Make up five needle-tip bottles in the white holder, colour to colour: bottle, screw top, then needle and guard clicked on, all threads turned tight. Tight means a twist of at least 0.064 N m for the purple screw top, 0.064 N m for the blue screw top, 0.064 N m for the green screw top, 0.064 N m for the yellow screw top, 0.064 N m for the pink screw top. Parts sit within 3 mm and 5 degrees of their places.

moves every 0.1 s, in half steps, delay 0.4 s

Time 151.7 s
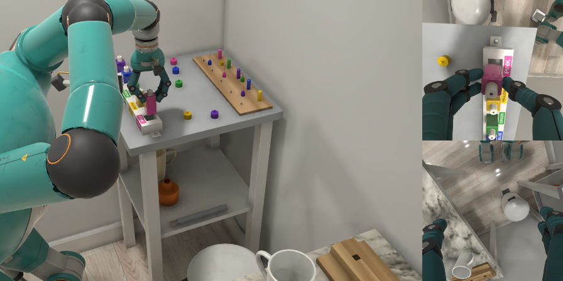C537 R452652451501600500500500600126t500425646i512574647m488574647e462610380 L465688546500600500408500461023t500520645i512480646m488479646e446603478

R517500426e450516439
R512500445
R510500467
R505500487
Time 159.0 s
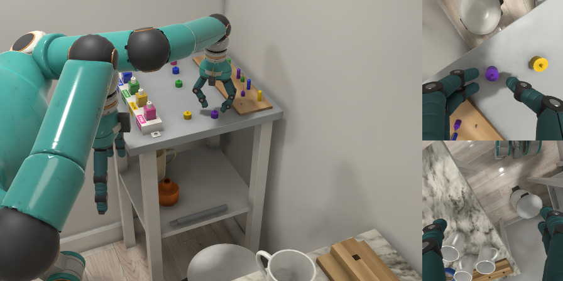C537 R459652423500600500500500600126t500425646i512574647m488574647e447619353 L509702558500600500402500519037t500527645i512474646m488474646e471628495

L500512500t500499500i500501500m500501500
L500506498t500495499i500504499m500504499
Lt500501501i500501501m500500501
Lt500497500i500501500m500502500
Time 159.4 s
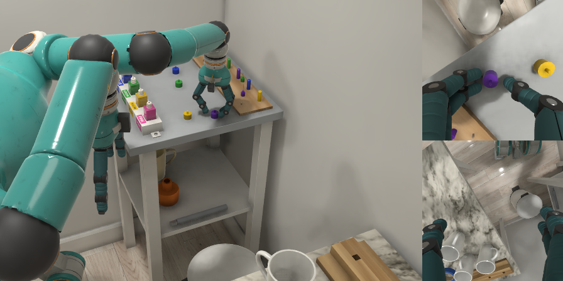C537 R459652423500600500500500600126t500425646i512574647m488574647e447619353 L508706558500600500402500519030t500524645i512477646m488477646e472629495

Lt500502501i500499501m500499501
Lt500497500i500503500m500503500
Lt500496500i500504500m500504500
Li500505500m500505500
Lt500496500i500504500m500505500
Lt500496500i500504500m500505500
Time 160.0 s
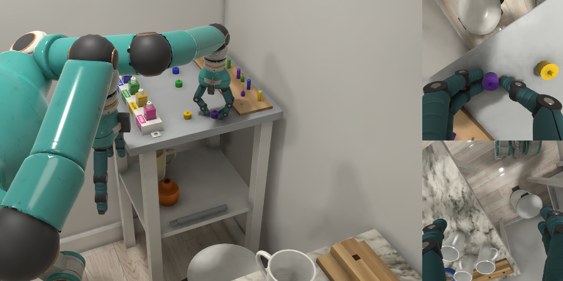C537 R459652423500600500500500600126t500425646i512574647m488574647e447619353 L508708558500600500402500519024t500521645i512479646m488480646e472630495

Lt500501500i500505500m500499500
Li500502500m500499500
Lt500496499m500503499
Lt500491497i500503498m500507498
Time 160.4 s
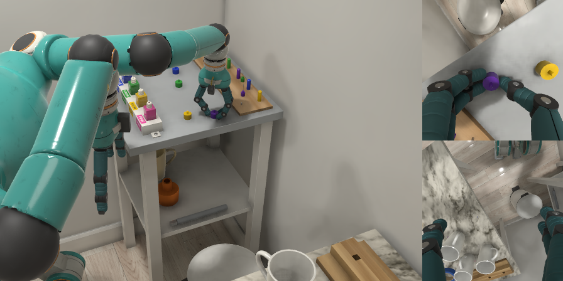C537 R459652423500600500500500600126t500425646i512574647m488574647e447619353 L508708558500600500402500519016t500517646i512484647m488484647e472630495

Lt500493498i500502499m500505499
Lt500496499
Lt500495499i500503499
Lt500494498i500504498m500506498
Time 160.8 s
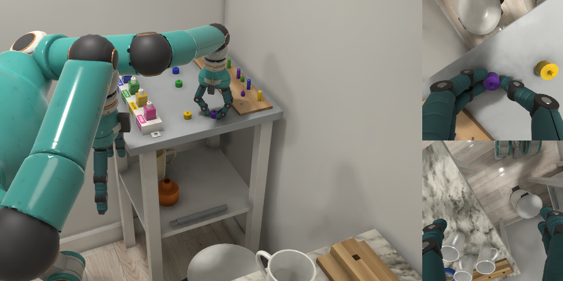C537 R459652423500600500500500600126t500425646i512574647m488574647e447619353 L508708558500600500402500519016t500517645i512485647m488484647e472630495

hold
Lt500493498i500505499m500507498
hold
hold
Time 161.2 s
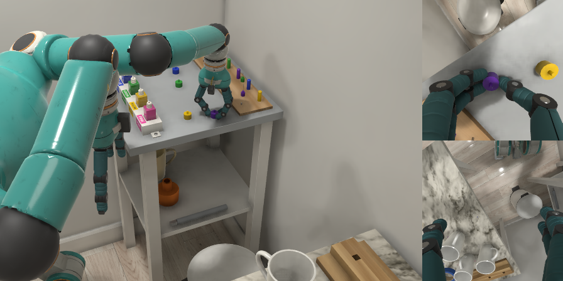C537 R459652423500600500500500600126t500425646i512574647m488574647e447619353 L508708558500600500402500519015t500516646i512485646m488484647e472630495

L500498500t500493497i500505498
L500496500
L500486500
L495476505
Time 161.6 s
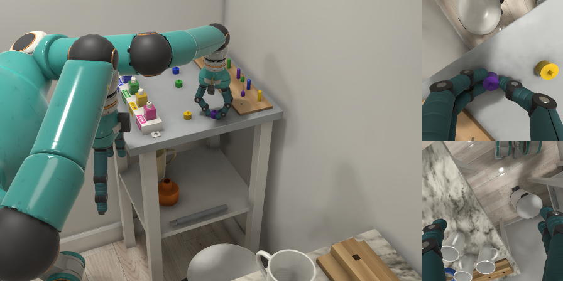C537 R459652423500600500500500600126t500425646i512574647m488574647e447619353 L508708558500600500402500519014t500516646i512485647m488484647e472630495

L470472522500496500500t500492497m500507497
L444472540500490502500
L427474551500484502500m500508497e499470522
L419476557500482500500e500468529
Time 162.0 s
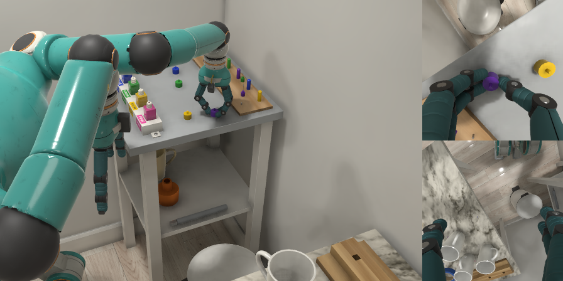C537 R459652423500600500500500600126t500425646i512574647m488574647e447619353 L508705558500600500402500519014t500516645i512485646m488484647e472629495

L414476560500482500500e501470533
L415478558500482500500i500505498e503474542
L417478559500480500500e504476546
L416478561502480502500e503476552
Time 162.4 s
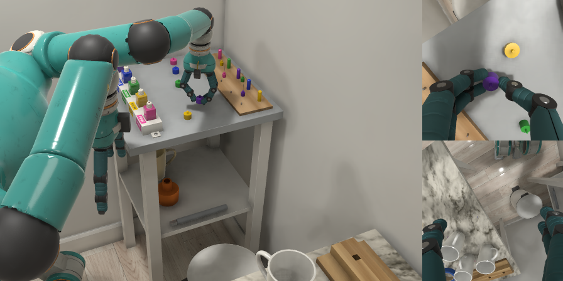C537 R459652423500600500500500600126t500425646i512574647m488574647e447619353 L495699567500600500401500510013t500516645i512485646m488484647e471624498

L416478561502480502500t500491497
L417478559500482500500
L417478559500482500500
L417478559500480502500
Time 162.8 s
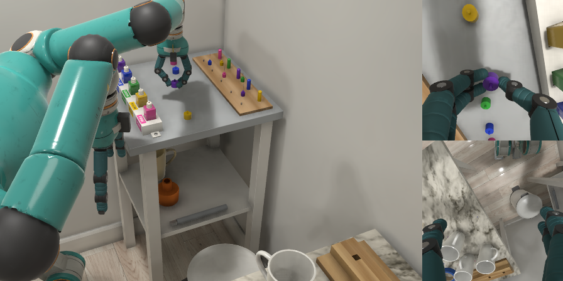C537 R459652423500600500500500600126t500425646i512574647m488574647e447619353 L476694581500600500400500496013t500516645i512486646m488484647e472618507

L417476559502480502500e489478573
L417478559502482500500
L422480556500482500500
L429486551500482502500
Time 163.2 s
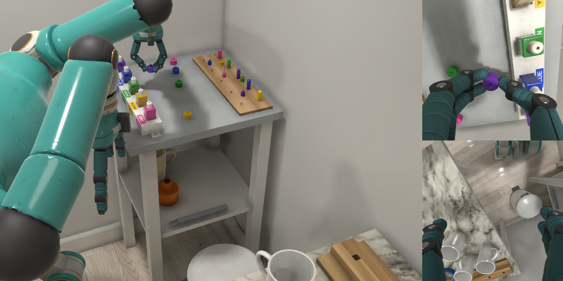C537 R459652423500600500500500600126t500425646i512574647m488574647e447619353 L457689594500600500402500481013t500515645i512485646m488484647e472612521

L450496538502484500500
L471506520502488500500
L488508508
L498504502500498500500
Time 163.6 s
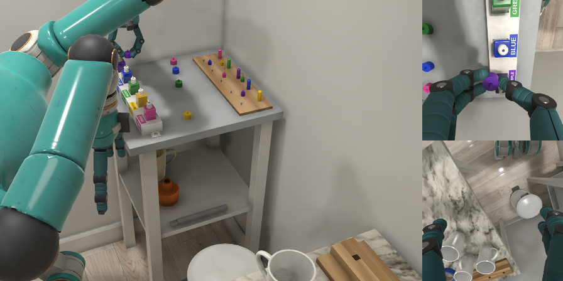C537 R459652423500600500500500600126t500425646i512574647m488574647e447619353 L439685606500600499406500467013t500515645i512485646m488484647e468608538

hold
hold
hold
L502504498
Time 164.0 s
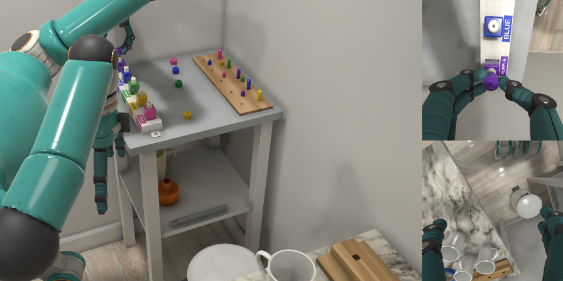C537 R459652423500600500500500600126t500425646i512574647m488574647e447619353 L434685610500600500408500460013t500515645i512485646m488484647e467608546

L502508498
L500510500
L498508500
L500508500
L500506500
L500506500
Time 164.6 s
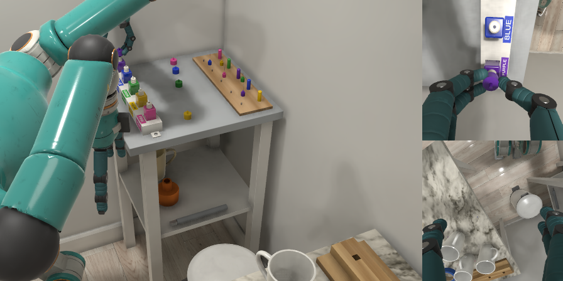C537 R459652423500600500500500600126t500425646i512574647m488574647e447619353 L434686610500600500408500460013t500515645i512485646m488484647e467609546

L500506500
L500506500
L500506500
L500506500
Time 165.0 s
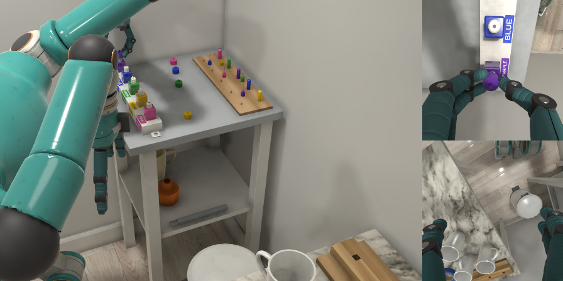C537 R459652423500600500500500600126t500425646i512574647m488574647e447619353 L434688610500600500408500460013t500515645i512485646m488484647e467609546

L500500500
hold
hold
hold
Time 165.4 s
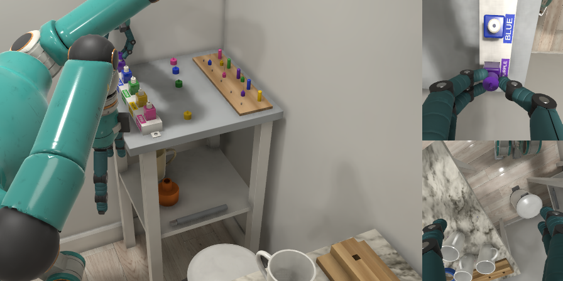C537 R459652423500600500500500600126t500425646i512574647m488574647e447619353 L434689610500600500408500460013t500515645i512486646m488485647e467610547

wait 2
L500500502500544500500
L500500502500588500500t500490496m500508497
L502500502500602500500e483474502
L502500502500602500500i500506498m500509497e487482501
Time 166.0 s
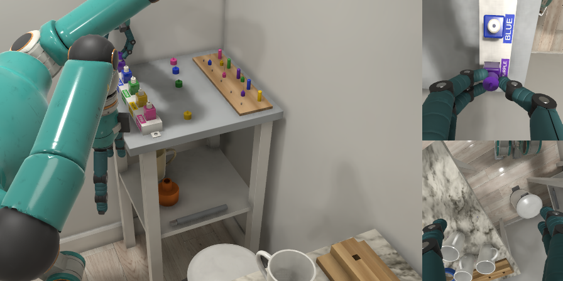C537 R459652423500600500500500600126t500425646i512574647m488574647e447619353 L434689610500600500408500460013t500515645i512486646m488485646e468610547

L502502502500604500500
L502502502500596498500
L500500500500560498500
L500500500
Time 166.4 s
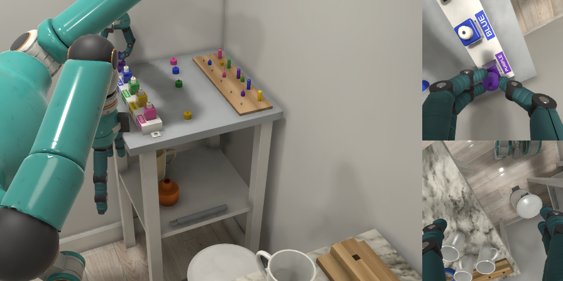C537 R459652423500600500500500600126t500425646i512574647m488574647e447619353 L434689610500600500402500521013t500515645i512486646m488485646e465605547

hold
hold
L500500500500500500500
Lt500495498i500503499m500504498
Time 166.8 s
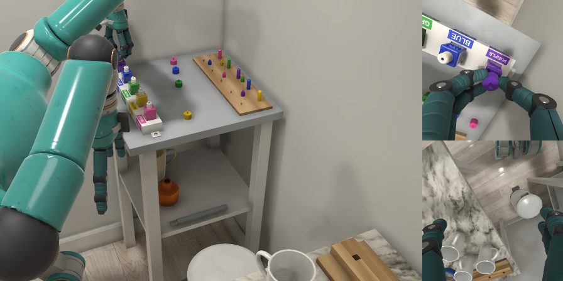C537 R459652423500600500500500600126t500425646i512574647m488574647e447619353 L434689611500600500428500570013t500515645i512486646m488485647e460600548

Lt500501500i500501500m500501500
L500500500500498500500t500502500i500498500m500499500
L500500500500496500500t500503500i500497500m500497500
L500500500500488500500t500503500i500496500m500496500
L500500500500474500500t500505500i500494500m500495500
L500500500500452502500
L498500498500424502500i500497500m500498500
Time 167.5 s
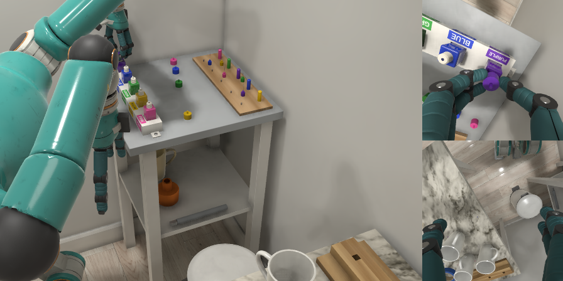C537 R459652423500600500500500600126t500425646i512574647m488574647e447619353 L434689611500600500428500569016t500517645i512485646m488484647e460600548

L498502498500408500500
L500502498500402500500
L500500500500400500500e523536499
L500500500500402500500
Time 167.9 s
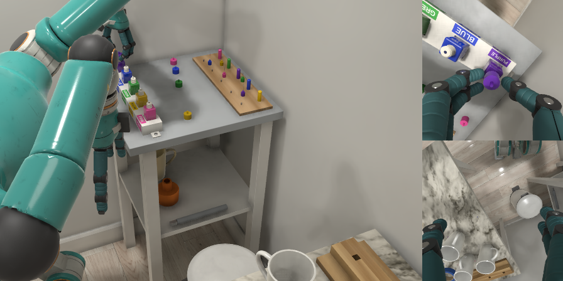C537 R459652423500600500500500600126t500425646i512574647m488574647e447619353 L434689611500600500415500553025t500522646i512480646m488479647e462603548

L500500498500402500500
L500500498500400502500
L500500498500400500500
L500500500500402500500e510526502
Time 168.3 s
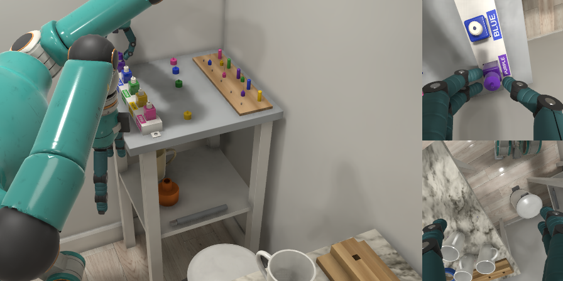C537 R459652423500600500500500600126t500425646i512574647m488574647e447619353 L434689610500600500402500482027t500523645i512479646m488479647e469611547

L502500500500402500500
L502500498500402500500
L502500500500402500500
L502500500498400500500
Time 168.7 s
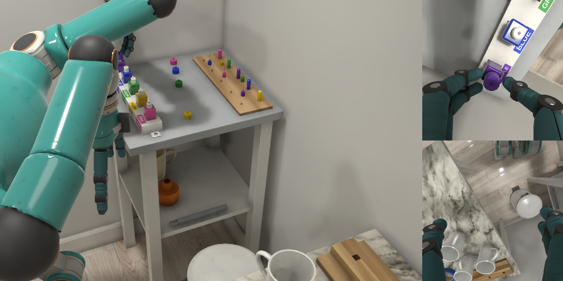C537 R459652423500600500500500600126t500425646i512574647m488574647e447619353 L434689610500600500440500420027t500523645i512479646m488479647e473620547

L502500500498400500500
L502500502500402500500
L500500502500402502500e505524505
L500500502500400502500
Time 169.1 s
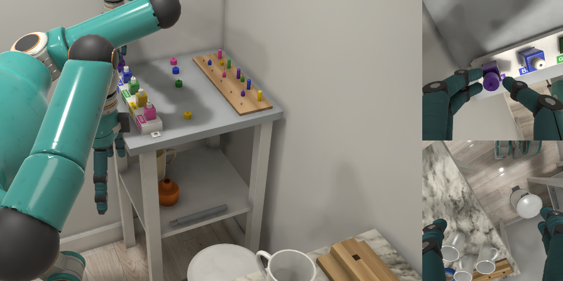C537 R459652423500600500500500600126t500425646i512574647m488574647e447619353 L435689610500600500511501401027t500523645i512479646m488479647e475627547

L502502502500424500500
L502502500500464500500
hold
hold
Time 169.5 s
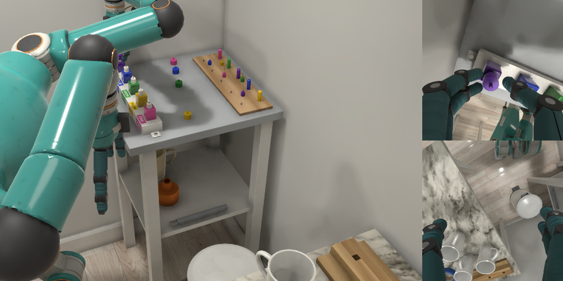C537 R459652423500600500500500600126t500425646i512574647m488574647e447619353 L435689610499600500576500435027t500523645i512479646m488479647e477633548

hold
Lt500495500i500504501m500505500
L500500500500502500500
L500500500500504500500t500495500i500504500m500505500
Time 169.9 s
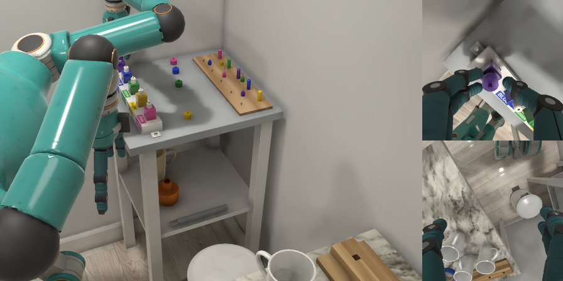C537 R459652423500600500500500600126t500425646i512574647m488574647e447619353 L435689610499600500594500465027t500523645i512479646m488479647e477636549

L500500500500506500500t500495500i500506500m500506500
L500500500500514500500t500495500i500506500m500506500
L500500500500528500500t500500499m500501500
L498500500500558498500t500497499i500502499m500503499
L498500498500586498500t500491496i500506497m500507497e495470493
L498500498500596500500t500485495i500509496m500511496
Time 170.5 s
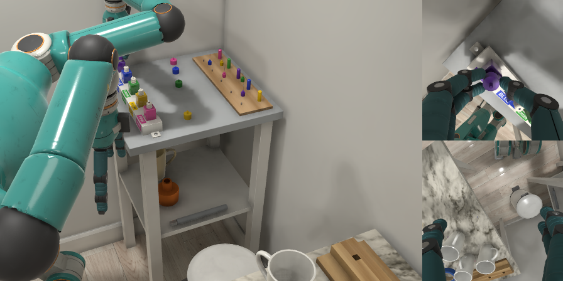C537 R459652423500600500500500600126t500425646i512574647m488574647e447619353 L435689610499600500593500463017t500518646i512483647m488483647e477636549

L498500498500600500500t500487495m500510496
L498500500500600500500
L498500500500600498500e491466496
L498500500500600498500t500488495i500510496m500510496
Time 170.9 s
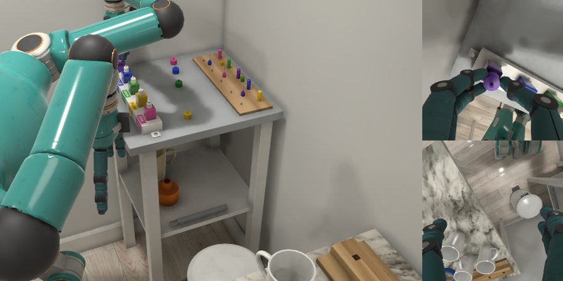C537 R459652423500600500500500600126t500425646i512574647m488574647e447619353 L435689610500600500570500428015t500517646i512485647m488485647e477632548

L498500500500600500500
L500500502500600500500t500487495
L500500502500600500500e484460498
L498500502500600500500t500486494i500511496m500511496
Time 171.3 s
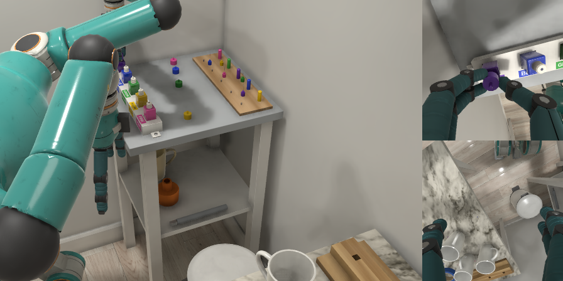C537 R459652423500600500500500600126t500425646i512574647m488574647e447619353 L434689610500600500501500400013t500515645i512485647m488485647e475626547

L498500500500600500500
L500500502500600498500
L500500502500600498500
L502500502500600500500e477460501
